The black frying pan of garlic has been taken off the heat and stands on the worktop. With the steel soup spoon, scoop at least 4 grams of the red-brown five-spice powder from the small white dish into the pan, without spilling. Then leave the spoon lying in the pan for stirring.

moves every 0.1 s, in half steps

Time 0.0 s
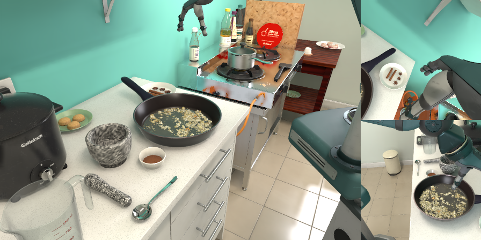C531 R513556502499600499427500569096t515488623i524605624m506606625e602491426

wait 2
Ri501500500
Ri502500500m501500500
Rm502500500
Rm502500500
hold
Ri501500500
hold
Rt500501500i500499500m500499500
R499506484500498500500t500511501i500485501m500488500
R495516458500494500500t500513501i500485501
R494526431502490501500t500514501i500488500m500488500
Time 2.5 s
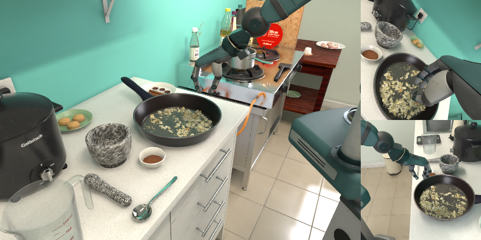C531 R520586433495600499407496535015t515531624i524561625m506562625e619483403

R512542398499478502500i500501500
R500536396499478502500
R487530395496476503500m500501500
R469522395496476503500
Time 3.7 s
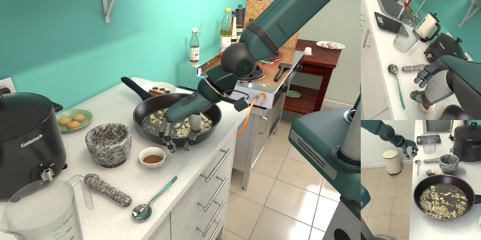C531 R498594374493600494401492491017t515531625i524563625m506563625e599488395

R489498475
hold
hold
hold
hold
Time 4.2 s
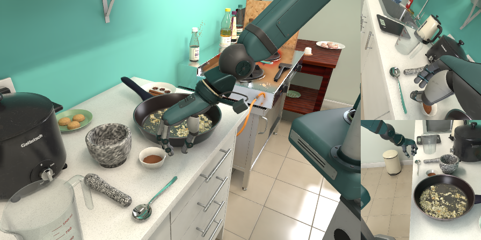C531 R498593372493600494401492490017t515531625i524563625m506563625e598489394

R494510499494508493500
R487522499489518486500
R481530498487522481500
R479532497486524478500
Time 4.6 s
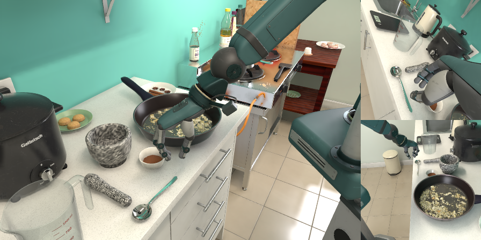C531 R495598372501599487400501501017t515531625i524563625m506563625e592491393

R479534497486526478500
R479534497487528476500
R480534500489528477500
R480534500490528480500
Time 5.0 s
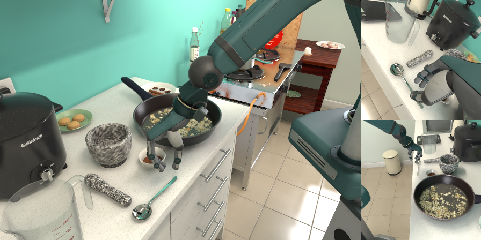C531 R491605370515596476404520521017t515531625i524563625m506563625e582497392

R481534498490528480500
R482534496490528478500
R484532497492526479500
R487526499494522484500
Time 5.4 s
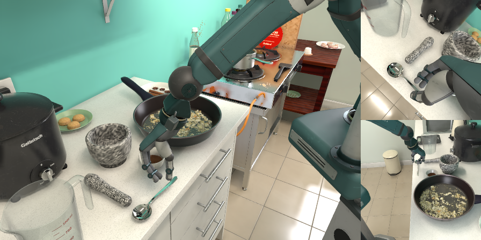C531 R488613369524591465415537538017t515531625i524563625m506563625e573504390

R493514501497514492500
R497504501
hold
hold
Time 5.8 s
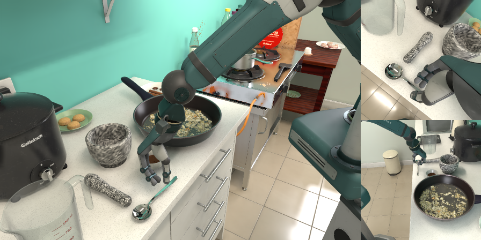C531 R487614369525589462419541543017t515531625i524563625m506563625e571506390

R500518500
R497534501
R497536501
R497528501
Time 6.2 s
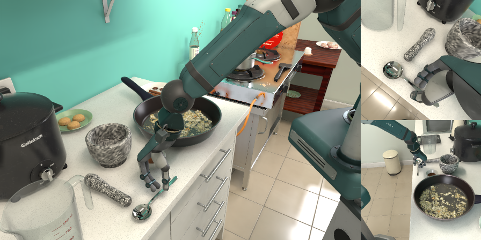C531 R486621369525589462419541543017t515531625i524563625m506563625e569509390

R501522503
R501518503
R500512500
hold
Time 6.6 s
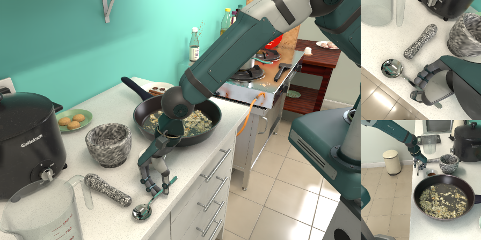C531 R486624369525589462419541543017t515531625i524563625m506563625e567511390

hold
hold
R502502501t500506500i500495500m500495500
R502506501
R500508500t500506500i500495500m500495500
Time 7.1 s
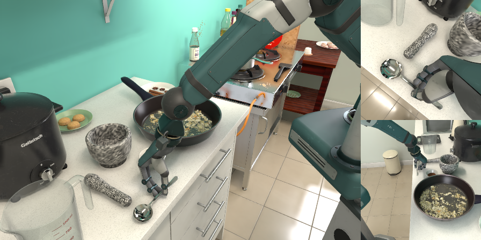C531 R486625370525589462419540543008t515535625i524559625m506557625e567511390

R500506500t500505500i500495500m500496500
Rt500501500i500495500m500497501
R503504499i500494500m500502501
Rt500506498i499498499m500499499
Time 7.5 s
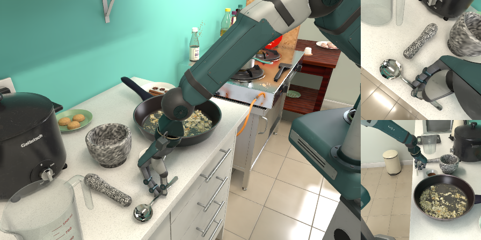C531 R486625370525589462419540543003t515536625i524554626m506555625e566511390

Rt501516495i499495498m500496498
Rt502524491i498492496m500492496
R501504498t503525489i498490495m499490495
Rt502524490
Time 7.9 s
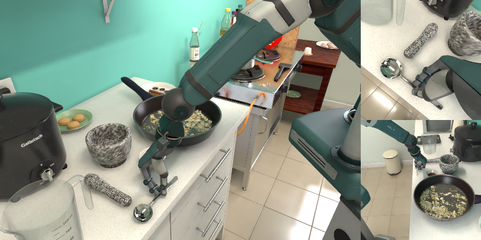C531 R486625369525589462419540543000t515539624i524553625m506555624e566512390

Rt502523490
hold
hold
R500488500501498503500
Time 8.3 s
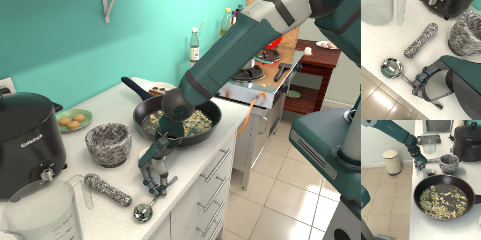C531 R486625369525589463419540543000t515540624i524553625m506554624e566512390

R500472500501494503500
R500464500502494505500
R500464500502494505500
R500478500501496503500
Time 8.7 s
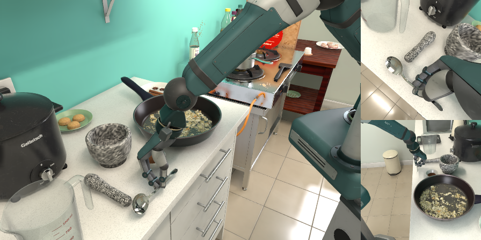C531 R486618369524590465416537539000t515540624i524553624m506553623e570508390

hold
hold
hold
R495488511504488506500
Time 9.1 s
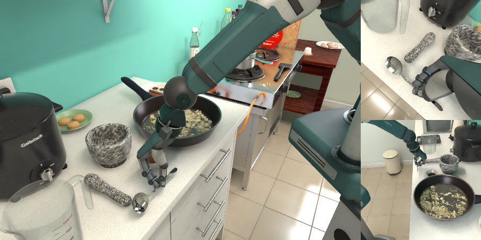C531 R486617370524591465415537538000t515540624i524553624m506553623e570507390

R487476523508476511500
R482470529511470514500
R481470531513468515500
R481472535515468516500
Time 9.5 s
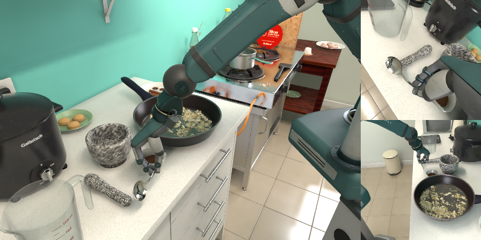C531 R482611377520596479405524520000t515540624i524553624m506553623e572505393

R482474543517470517500
R484476552517472515500
R487480560519474516500
R490482564521474516500
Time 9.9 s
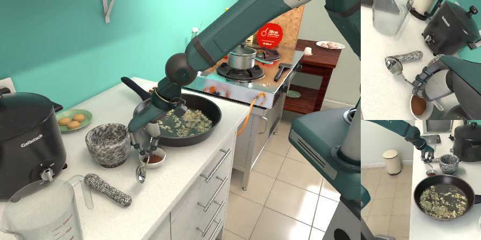C531 R478607389511599496401511502000t515540624i524553624m506553623e575503396

R490480564521474516500
R494478561524474515500
R496478556525474514500
R498478552525476514500
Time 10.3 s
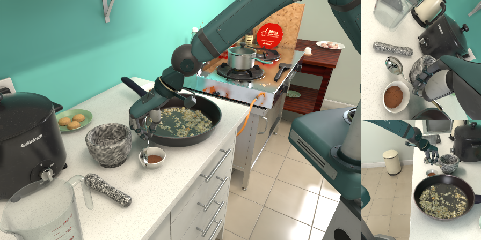C531 R476602402499599515402501483000t515540624i524553624m506553623e578500400

R500478548525476514500
R501480540525476514500
R501482531525476514500
R500486520524478515500
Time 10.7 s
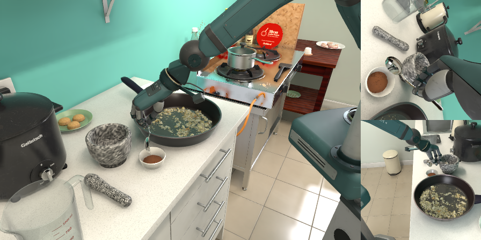C531 R476598411484593532406496465000t515540624i524553624m506553623e581497402

R498488508525478518500
R498490499525476518500
R498492495525478518500
R499492493525478518500
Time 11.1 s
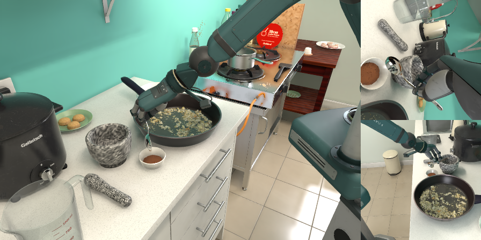C531 R474595411465582545415492448000t515540624i524553624m506553623e584496402

R502494490525480518500
R504496486525480518500
R503496484526480521500
R506498483526482521500
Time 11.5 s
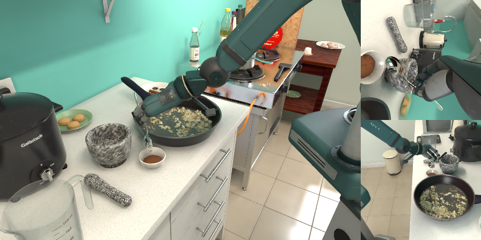C531 R474593409446566553425491434000t515540624i524553624m506553623e584495401

R508500484526482521500
R508502482527484522500
R509504480527484522500
R511506481527486522500
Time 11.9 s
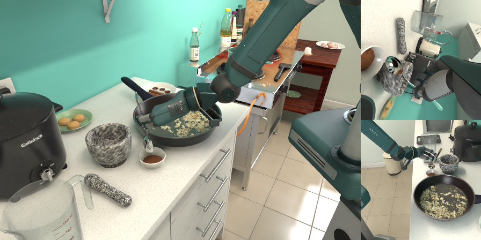C531 R476593405430544556435495424000t515540624i524553624m506553623e583496399

R513508482527488522500
R513510482527488522500
R513510482529490522500
R515512483527490522500
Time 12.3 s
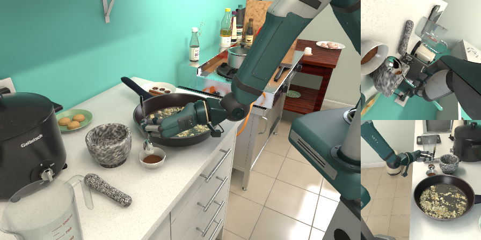C531 R478594401420519557443502418000t515540624i524553624m506553624e578500397

R513512486522494519500
R508508493512496512500
R504502497
hold
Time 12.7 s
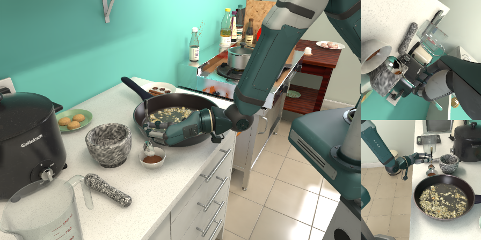C531 R479595399417509556444504417000t515540624i524552624m506553624e573504396

hold
R500518500497500505500
R499536502492500512500
R499540502493500510500
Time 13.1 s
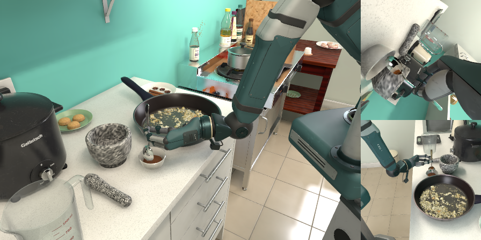C531 R479600399417507556444499417000t515540624i524552624m506553624e569508396

R500534500497500505500
R504518502503500499500
R506506505511500492500
R509498509512500488500
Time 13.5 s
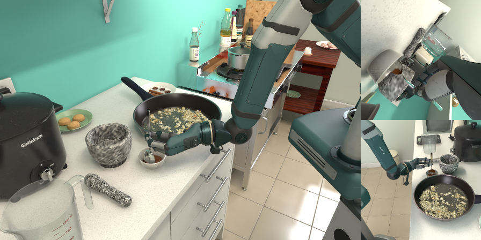C531 R480604400418507556444504417000t515540624i524552624m506553623e566511396

R509496509512500488500
R512498512509502491500
R517500517
R517500517501504498500
